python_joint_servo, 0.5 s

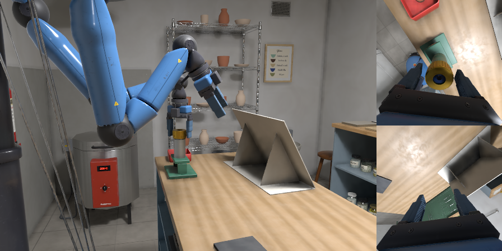R joints 11 2 140 -11 -110 43, 452 -329 315, 46 -28 -84, 81 52 27, 70. L joints -28 30 76 0 -107 -135, 549 -29 175, 0 0 -100, 31 -95 0, 81. Torso joints 825. Base. Camera -271 -896 414, 70 70 -17, 70 -71 -1
right.servo_j([0.190, 0.029, 2.443, -0.197, -1.923, 0.756])
right.gripper.move(0.070)
left.servo_j([-0.481, 0.526, 1.332, 0.001, -1.861, -2.350])
left.gripper.move(0.081)
torso.move(0.825)
base.move(0.000, 0.000, 0.000)

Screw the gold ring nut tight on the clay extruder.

right.servo_j([0.187, 0.028, 2.445, -0.199, -1.924, 0.757])
left.servo_j([-0.469, 0.507, 1.474, 0.000, -1.945, -2.335])
